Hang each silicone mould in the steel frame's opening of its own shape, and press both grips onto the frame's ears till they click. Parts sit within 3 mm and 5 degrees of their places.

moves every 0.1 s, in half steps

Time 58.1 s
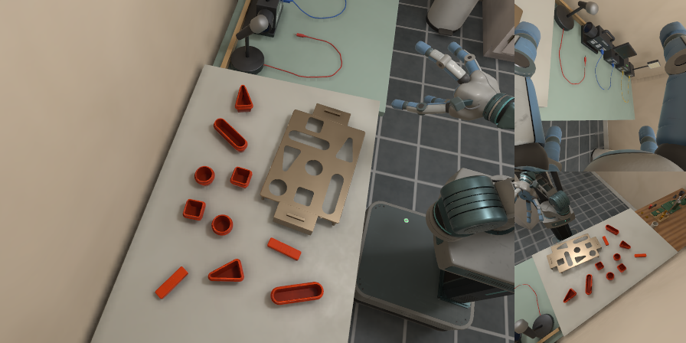C564 R601668394446535576570469564160t500407658i593500658m500593658r407500658e689676332

Rt500501500i499500500m500499500r501500500
R492500502t500512500i488500500m500488500r512500500
R479502506
R458504513498500502500t500511499i489500499m500489499r511500499
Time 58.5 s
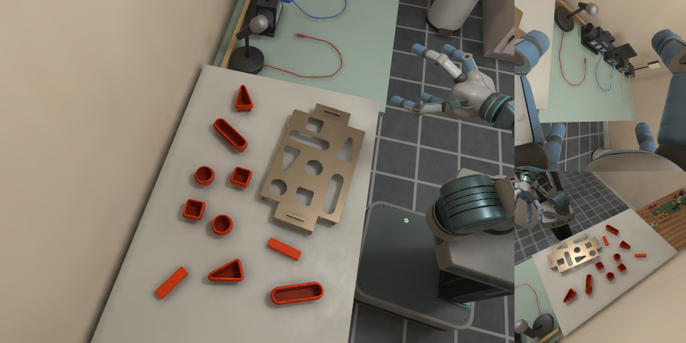C564 R598668395446535576570469564145t500418658i582500658m500583658r417500658e688674333

R440504517496502503500t500511499i490500499m500490499r510500499
R421506521495502503500t500512500i489500500m500489500r511500500
R403506524495500505500t500512500i488500500m500488500r512500500
R394508528495500505500t500513500i488500500m500488500r512500500
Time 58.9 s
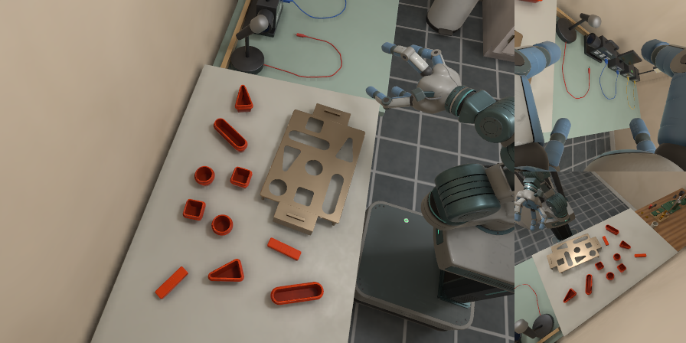C564 R582669398446537576572473564121t500431657i571500658m500571658r429500658e679661340

R392508529495500505500t500512500i488500500m500488500r512500500
R391508525495502505500t500512500i488500500m500488500r512500500
R391510525495502507500t500512500i488500500m500488500r512500500
R391510525493500508500t500512500i488500500m500488500r512500500
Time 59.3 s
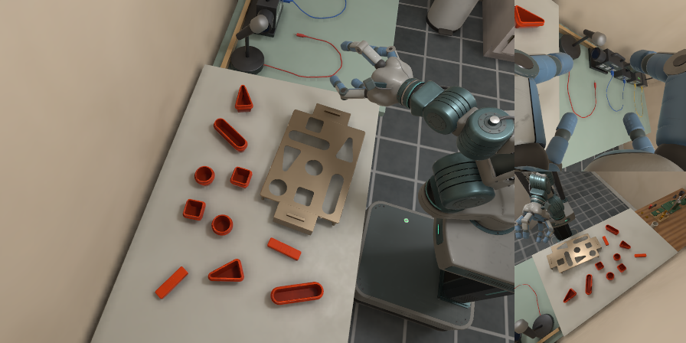C564 R556672404446539575574479564087t500449657i555500658m500555658r445500658e659642343

R391510525493500508500t500505500i488500500m500488500r512500500
R391510525493500508500t500505500i495500500m500495500r505500500
R390512523491500508500i495500500m500495500r505500500
R392512522492502510500i496500499m500496499r504500499
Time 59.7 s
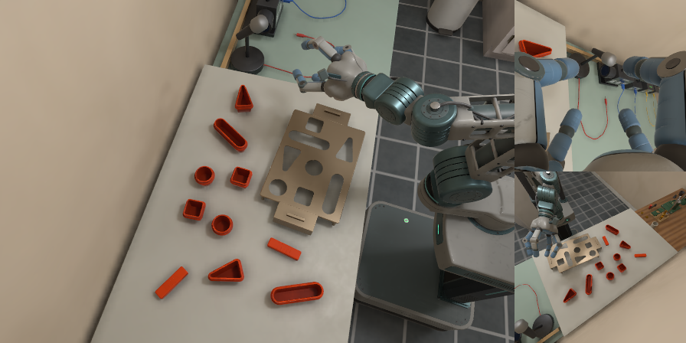C564 R533674409446541573576487564073t500455657i547500658m500547658r453500658e636634345

R390512523492502510500t500503499i495500499m500495499r505500499
R390514519490504510500
R390516519486504511500t500499500i500500501m500500501r500500501
R390522513484504513500t500499501i501500501m500501501r499500501
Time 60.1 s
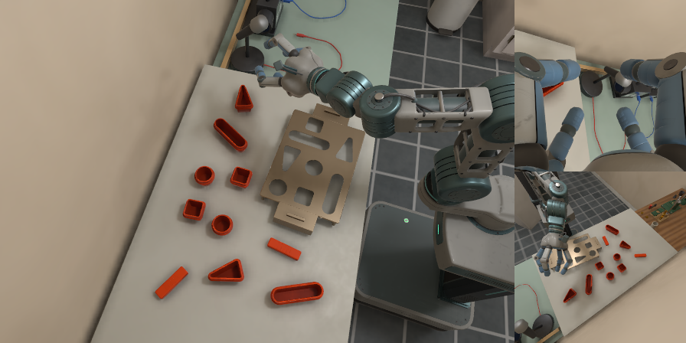C564 R510678413446544571579498561069t500456657i544500657m500544657r456500657e613634347

R393526508483506516500
R405534495477508519500
R423538481474512522500
R451540469472514522500
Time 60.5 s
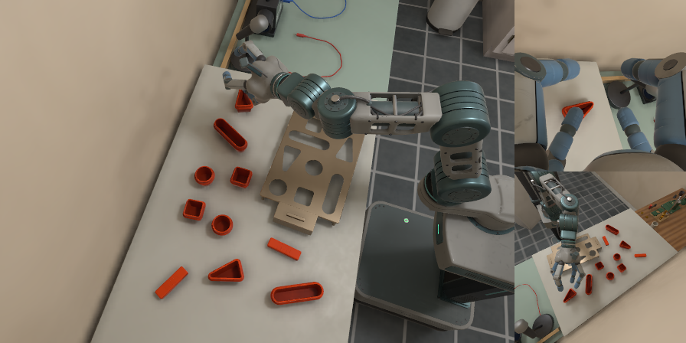C564 R492686411445550567583519553070t500456658i545500658m500545658r455500658e594641349

R475544460472514522500
R491544457472514520500
R498546453471514518500
R489550455471516518500
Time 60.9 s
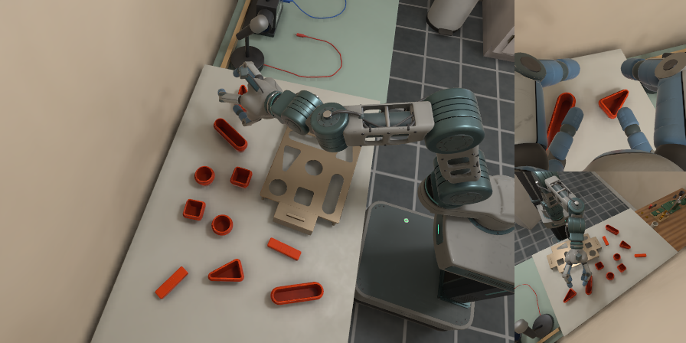C564 R490695402445555563583538540070t500456658i545500658m500545658r455500658e591643346

R472552463469516519500
R456554474473514516500
R449550488480512510500
R454542495487508507500
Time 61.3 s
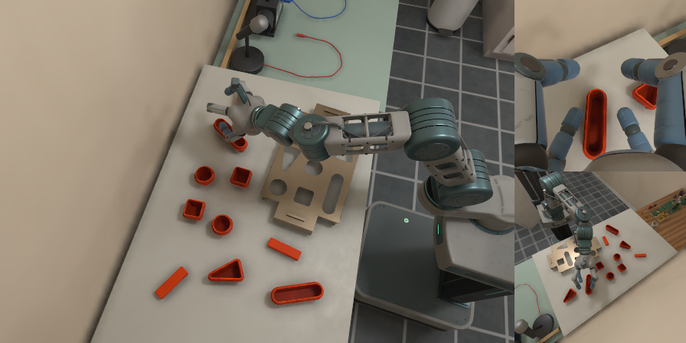C564 R480707396445561557582554520070t500456658i545500658m500545658r455500658e583648345

R469534498493504504500
R486520501496502503500
hold
hold
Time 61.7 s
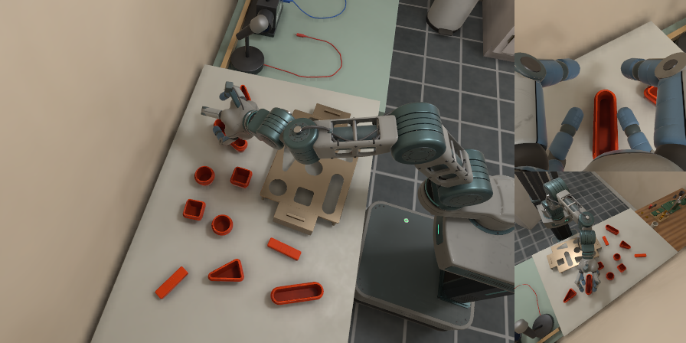C564 R478711396445562557581556517070t500456658i545500658m500545658r455500658e579652345

hold
hold
R504506501
R510514500
R512524500500502500500
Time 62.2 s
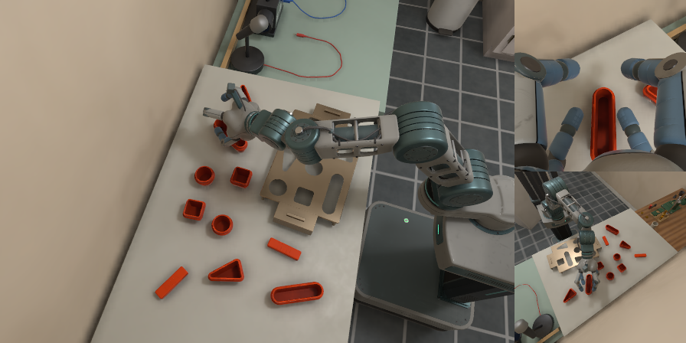C564 R479713396445562557581556518070t500456658i545500658m500545658r455500658e579652345

R512534500
R508544500
R506548501
R504542501
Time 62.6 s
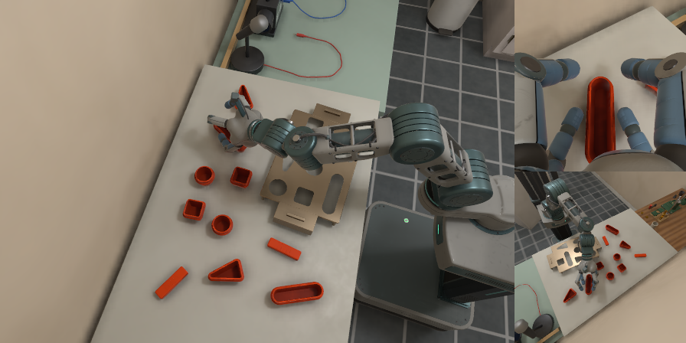C564 R481722396446562557581556517070t500456658i545500658m500545658r455500658e578653345

R502530500
R500518500
R500512500
R500506500
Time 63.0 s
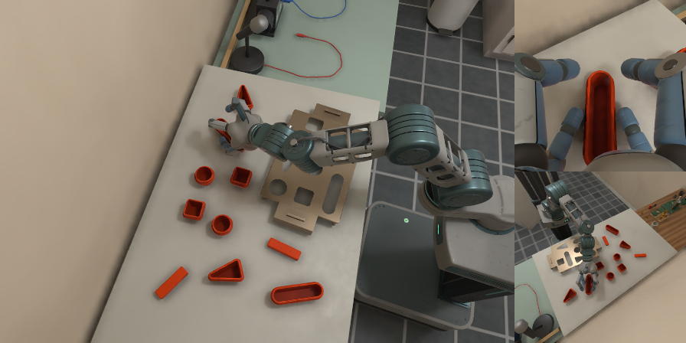C564 R481726396446562557581556517070t500456658i545500658m500545658r455500658e577654345

hold
hold
R500502500t500506500i493500500m500493500r507500500
R502504498500502500500t500512500i487500500m500487500r513500500
R502504498t500513500i487500500m500487500r513500500
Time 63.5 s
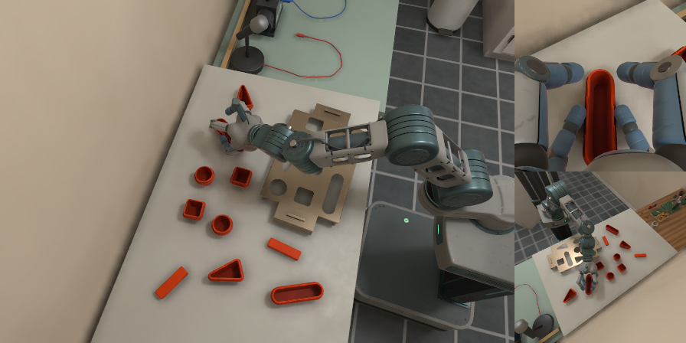C564 R481726396446562557581556516053t500464658i536500658m500537658r463500658e577654345

R502504498t500503499i495500499m500495499r505500499
Rt500500499i498500498m500497498r503500498
R502502498
R502502498t500504500i496500500m500494499r506500499
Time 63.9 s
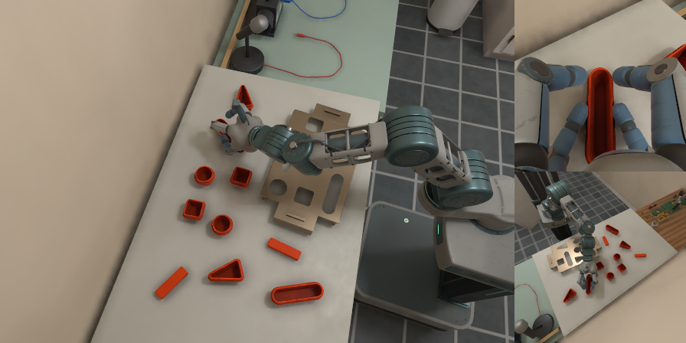C564 R481727396446562558581556516048t500467657i532500656m500534657r466500657e576655345

Ri496500500
R502496500
R502488500
R502476500m500497499
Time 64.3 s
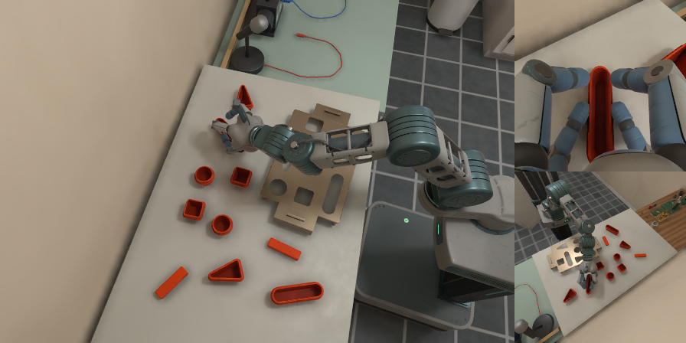C564 R481726395446562558581556516042t500470657i529500656m500531657r469500657e577654345

R502464498500498500500
R509446494500492500500
R518436488500486500500
R531438481500476500500
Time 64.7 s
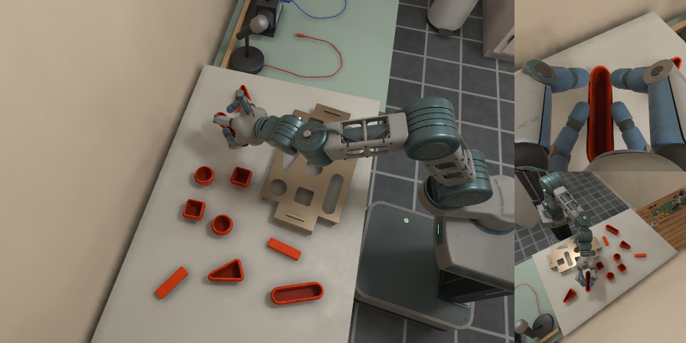C564 R484714393442561553580556523041t500470657i529500656m500531657r469500657e583648345

R541452473500466500500
R549470469500462500500
R549486469500462498500e583462534
R546496468498460498500e575472536
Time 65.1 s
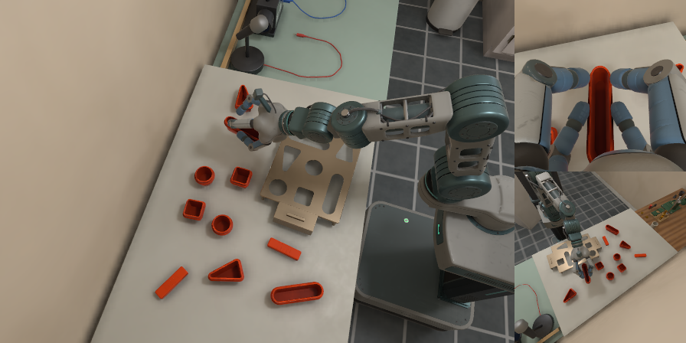C564 R493709386430561536571555544041t500470657i529500656m500531657r469500657e600638350

R547500470498460498500e572478532
R548500467498462500500e566484531
R546502466498460500500
R547502470498460498500
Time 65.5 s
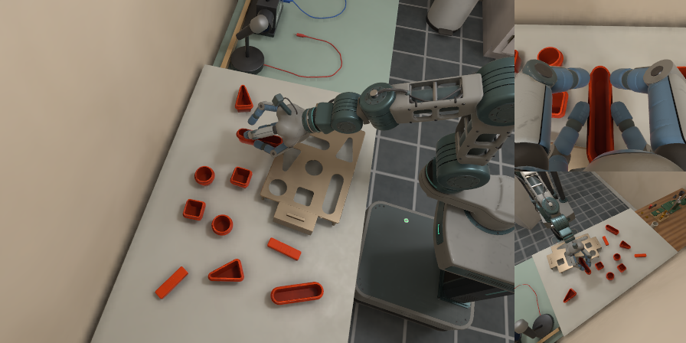C564 R503709379422561515556556561041t500470657i529500656m500531657r469500657e615634357

R546500468500460498500
R548500467500460498500
R548500467498460500500
R547500470498460500500
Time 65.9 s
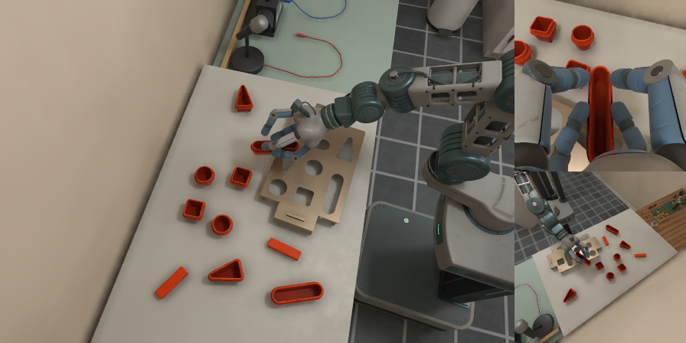C564 R514709372421561493537556575041t500470657i529500656m500531657r469500657e625633363

R546502468498460498500
R546502466498460498500
R546500468498460500500
R546500468500460500500
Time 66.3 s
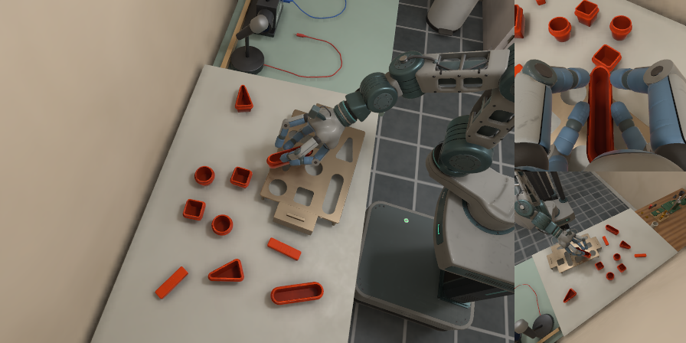C564 R524709365426561472515556582041t500470657i529500656m500531657r469500657e630633368

R548500467500460498500
R546500468498460498500
R546500468498460500500
R546502468498460500500
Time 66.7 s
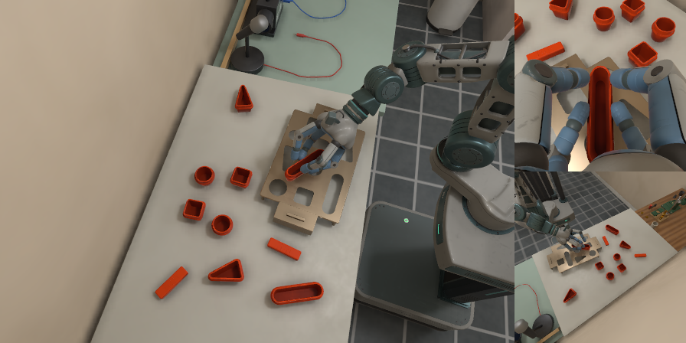C564 R534709358437561452491555583041t500470657i529500656m500531657r469500657e631633374

R548500467500460498500
R546500468500460498500
R546502468500460498500
R546506468498460498500
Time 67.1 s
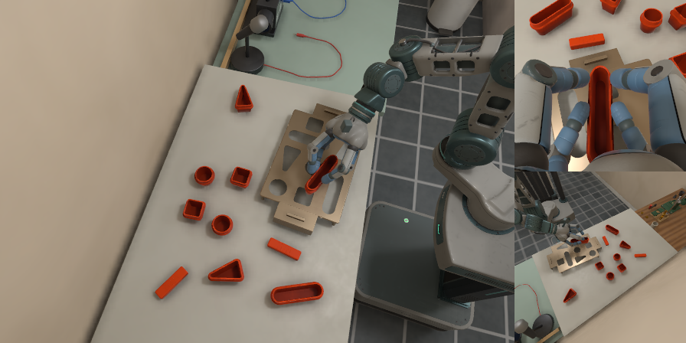C564 R545709350453562437469555577041t500470657i529500656m500531657r469500657e630634378

R544506468498462500500
R541510473500466500500
R534514477500472500500
R523520483500480498500
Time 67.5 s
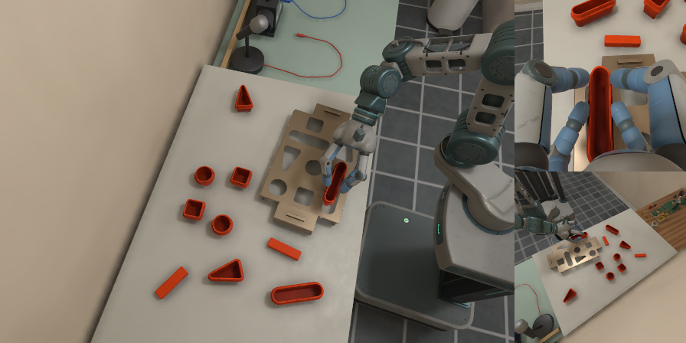C564 R553711345468562428452555568041t500470657i529500656m500531657r469500657e626635381

R514522491500486498500
R507514496
hold
R500500500
hold
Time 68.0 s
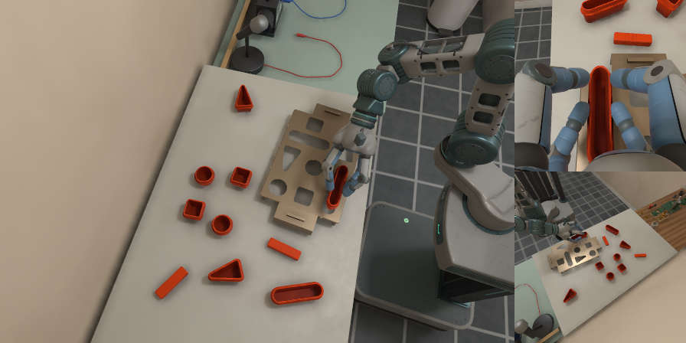C564 R555714344472562426450556566041t500470657i529500656m500531657r469500657e624636383

hold
hold
R498512498
R498524498
R498534498
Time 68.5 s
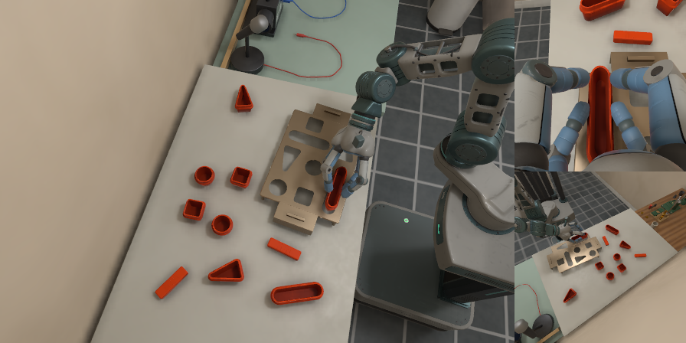C564 R554716344472562427450556566041t500470657i529500656m500531657r469500657e622637383

R500536498
R500532500
R500522500
R500514500
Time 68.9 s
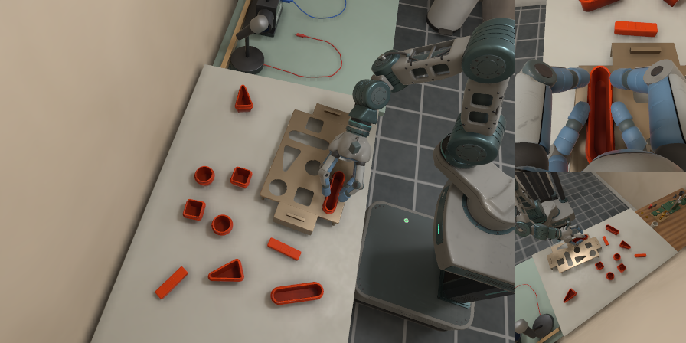C564 R554722344472562426450556566041t500470657i529500656m500531657r469500657e619638385

R500510500
hold
hold
hold
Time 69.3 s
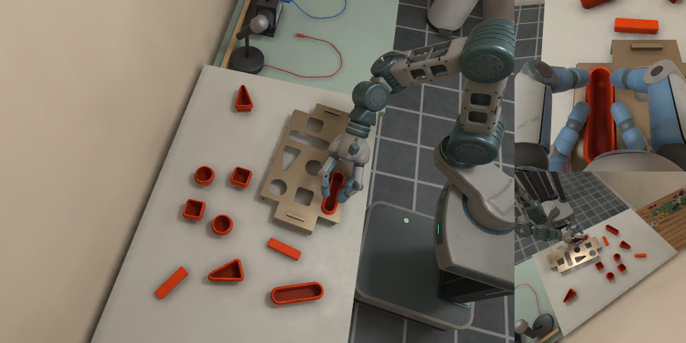C564 R554724344472562426450556566042t500470657i529500656m500532657r468500657e618639385

R500496498
R500490498t500497500i503500500m500499499r500500499
R500480498t500492501i509500501m500504500r495500500
R495470497500502500500t500489501i513500501m500507500r493500500
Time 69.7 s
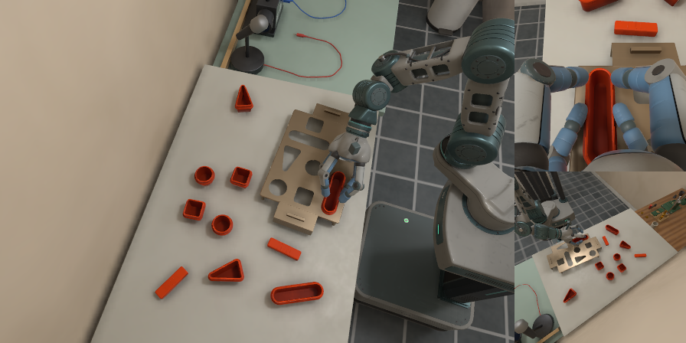C564 R554722343472562427450556566049t500467657i532500657m500535658r464500658e619638384

R480460494500506500500t500491501m500507500r493500500
R463452489500510500500t500495500
R437456482500516500500r498500499
R415466477498522500500
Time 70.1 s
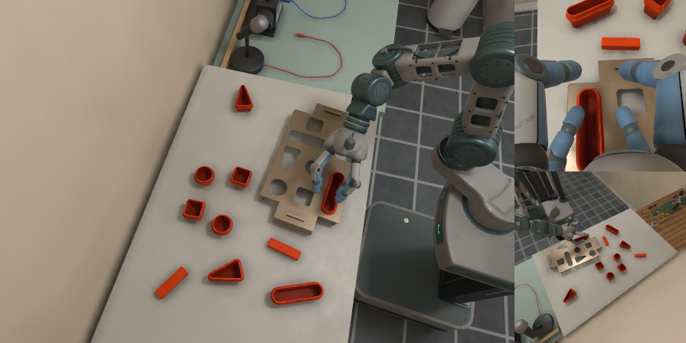C564 R546713341467562429455556570065t500458658i542500657m500542658r458500658e620636380

R403480473498528502500
R401492474500530502500
R401496474500528502500
R398500472500528502500
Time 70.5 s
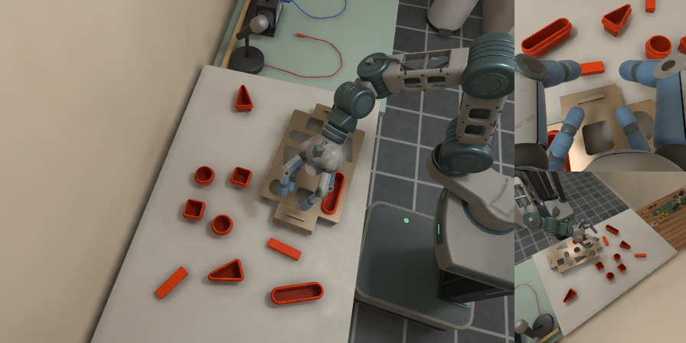C564 R525710335454562436469556577065t500458658i542500657m500542658r458500657e613637373

R397500474500530502500
R399500474500530502500
R399500474500530502500
R399502474500530502500
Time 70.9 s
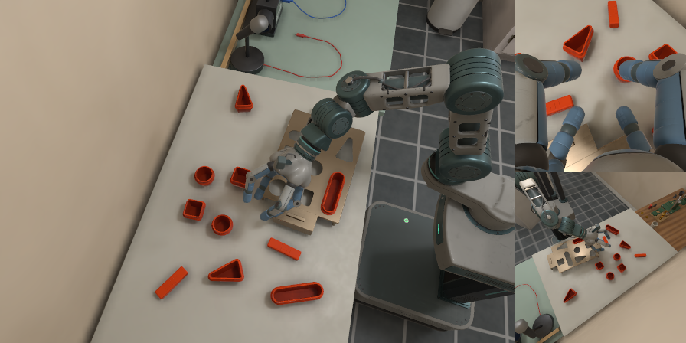C564 R503710329442561447485556581065t500458658i542500657m500542658r458500657e603639365

R398504472502530502500
R401508474502530502500
R414512477500526502500
R431516482500522502500
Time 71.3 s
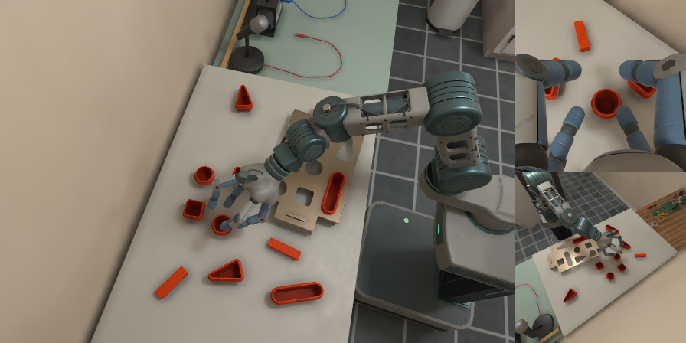C564 R485711324433562458500556583065t500458658i542500657m500542658r458500657e592643355

R453520491500516502500
R473522495502510502500
R488516500
hold
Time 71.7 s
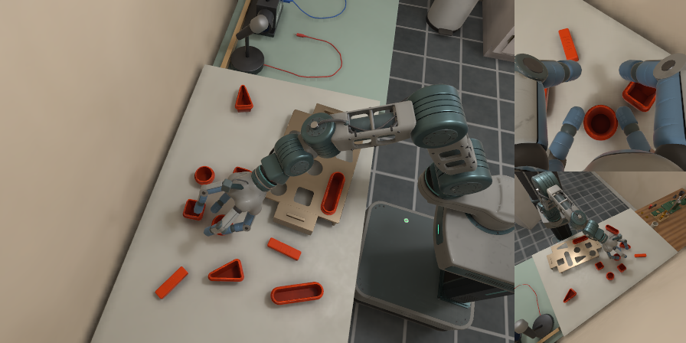C564 R476715322429561465507556583065t500458658i542500657m500542658r458500657e587646351

hold
hold
hold
R502512500t500488500i512500500m500511500r489500500
R502524498498500498500t500487500i513500500m500513500r487500500
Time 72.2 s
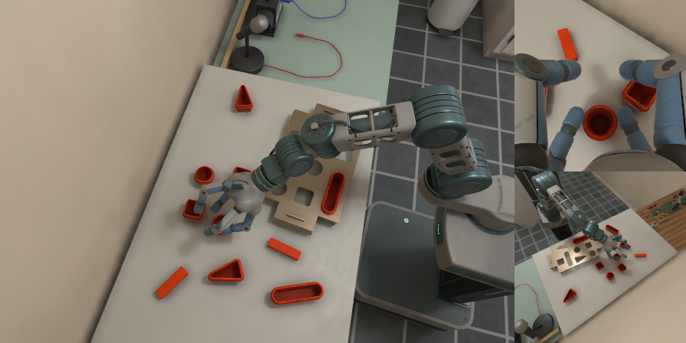C564 R476716322429561465507556583070t500455658i544500658m500544658r456500657e587646351

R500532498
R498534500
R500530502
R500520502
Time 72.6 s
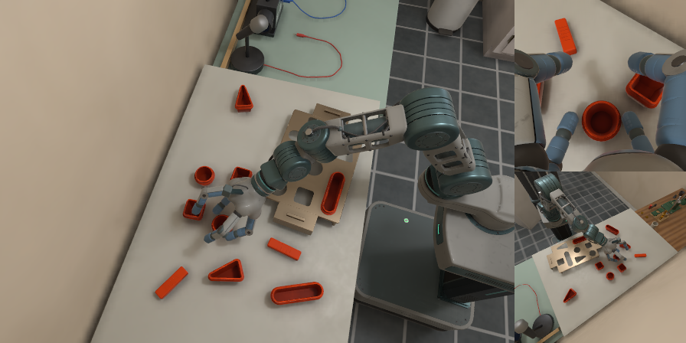C564 R476723322430561464508556582090t500445658i554500657m500555658r445500657e584649351

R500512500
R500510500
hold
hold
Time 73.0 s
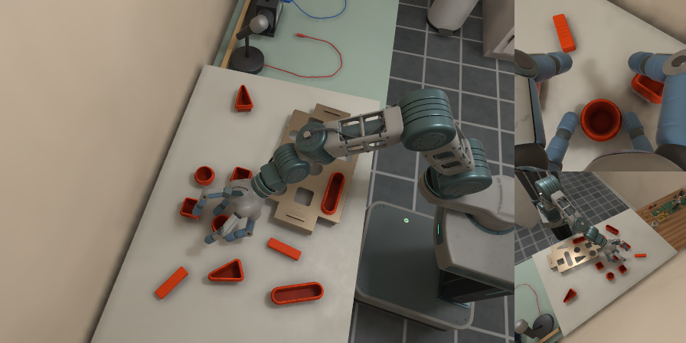C564 R476725322430561464508556582090t500445658i555500657m500555658r445500657e583649351

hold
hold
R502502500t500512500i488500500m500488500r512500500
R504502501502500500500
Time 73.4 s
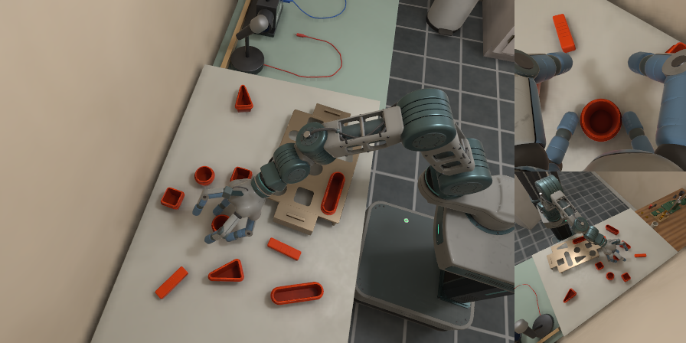C564 R476725322430561464508556582086t500448658i553500658m500553658r447500657e583649351

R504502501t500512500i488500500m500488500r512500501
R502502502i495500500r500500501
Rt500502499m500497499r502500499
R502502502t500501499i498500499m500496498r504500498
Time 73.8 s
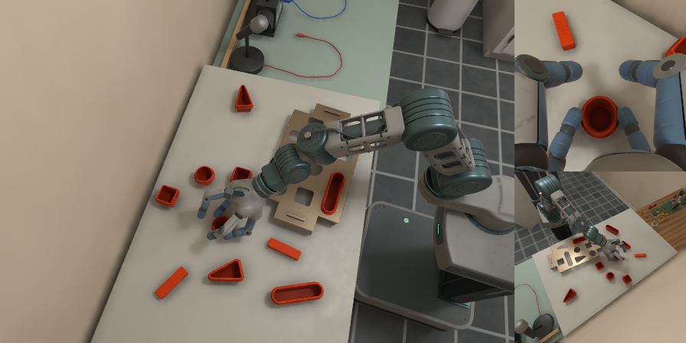C564 R476725322430562465508556583065t500460658i542500658m500544658r454500658e583649351

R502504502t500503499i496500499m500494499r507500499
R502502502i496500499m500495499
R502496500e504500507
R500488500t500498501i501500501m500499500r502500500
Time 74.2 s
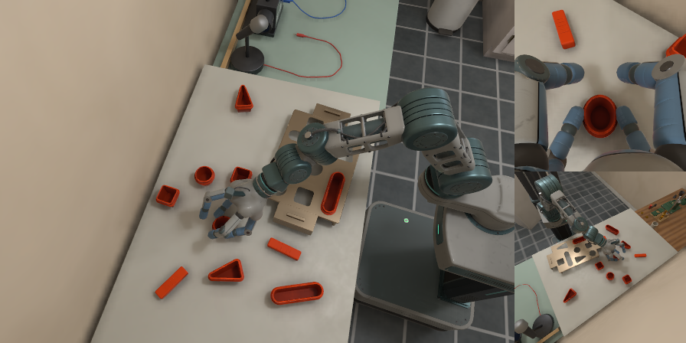C564 R477726322430562465508556583059t500462657i538500657m500541657r459500657e584649352

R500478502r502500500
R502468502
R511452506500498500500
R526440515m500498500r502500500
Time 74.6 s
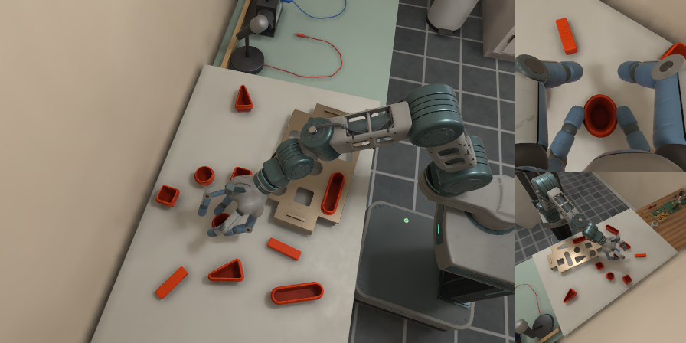C564 R478719323430562465507556583062t500460658i540500658m500541657r459500658e587647352

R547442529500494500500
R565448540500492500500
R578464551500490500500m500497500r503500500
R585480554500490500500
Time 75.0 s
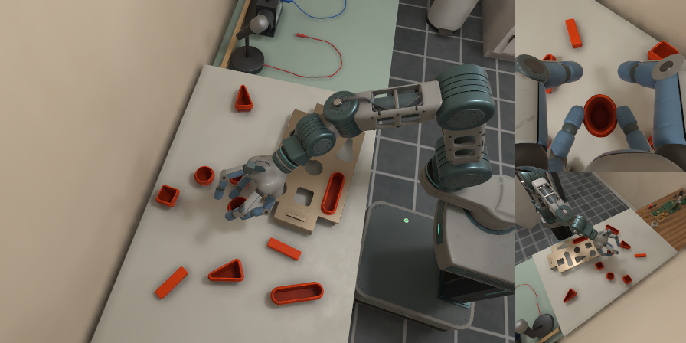C564 R490708331431561462503555583062t500460658i540500658m500541658r459500658e600640359

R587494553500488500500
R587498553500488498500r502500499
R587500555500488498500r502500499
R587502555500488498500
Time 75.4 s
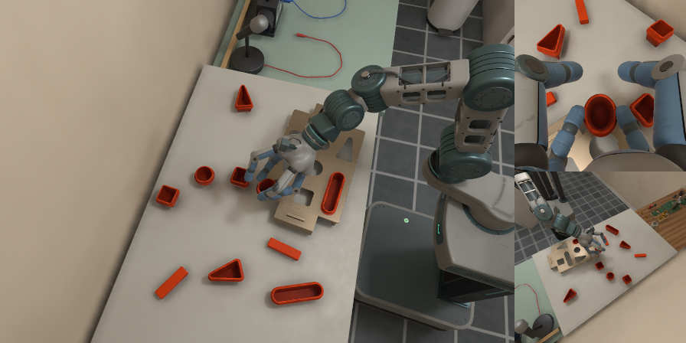C564 R508707343434561457497555583061t500460658i540500658m500540658r460500658e613636367

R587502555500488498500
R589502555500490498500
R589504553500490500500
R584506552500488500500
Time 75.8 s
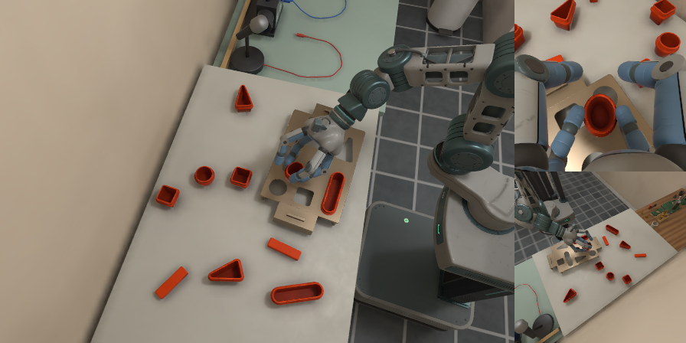C564 R527707354437561452491555583061t500460658i540500658m500540658r460500658e626634373

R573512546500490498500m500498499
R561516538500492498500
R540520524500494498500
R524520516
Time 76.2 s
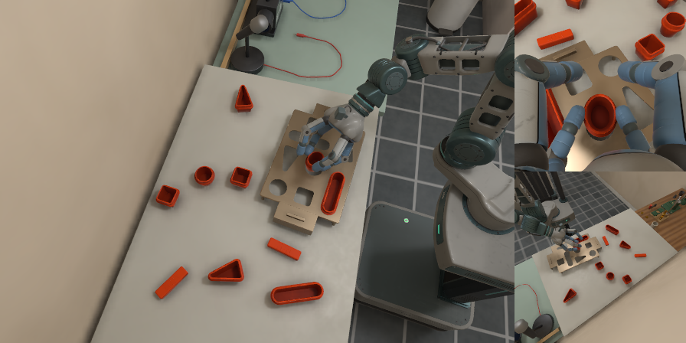C564 R539710362440562449487555582061t500460658i540500658m500540657r460500658e632634378

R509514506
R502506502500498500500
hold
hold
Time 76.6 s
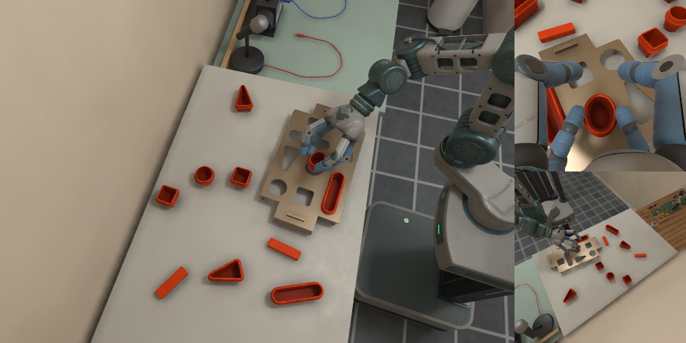C564 R541712363441562448486555582060t500460658i540500658m500540657r460500658e631634380

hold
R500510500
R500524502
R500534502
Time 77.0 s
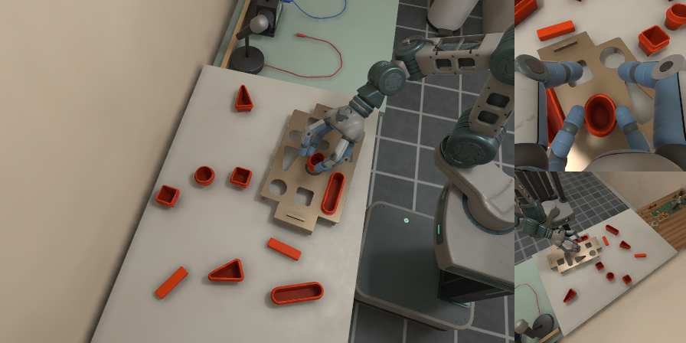C564 R541715363441562448486555582060t500460658i540500658m500540657r460500658e630634381

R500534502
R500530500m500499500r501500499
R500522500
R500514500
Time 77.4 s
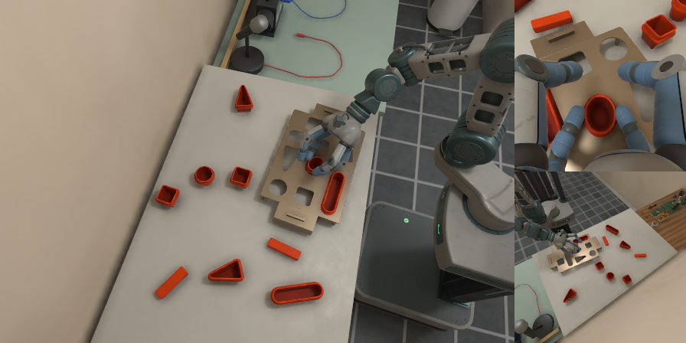C564 R541721363441562448486555582061t500460658i540500658m500540657r460500657e626635383

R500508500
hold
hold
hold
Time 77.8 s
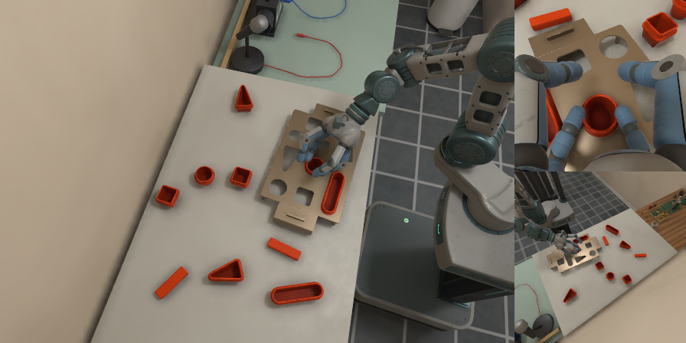C564 R541722363441562448486555582061t500460658i540500658m500540658r460500657e626636383

R500496500t500493500i507500500m500506500r494500500
R500490498t500487500i512500500m500513499r487500500
R498482498i511500500m500514499r486500500
R494472499500502500500r491500500
